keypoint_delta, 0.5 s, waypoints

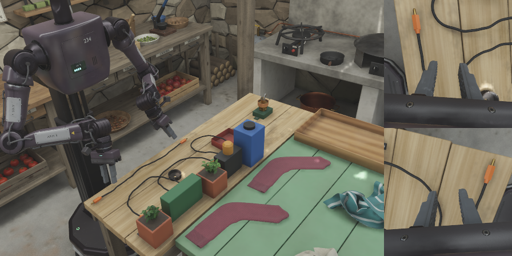R -387 907 1049, 6 93 -37, -91 21 37, 30. L -158 906 1332, 44 90 5, 56 -23 -79, 30. Base. Camera 1014, -4 55 84, 100 7 0

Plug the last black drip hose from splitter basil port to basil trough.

R454516567462485463482493491 L484514556512493525495500507 B500500500
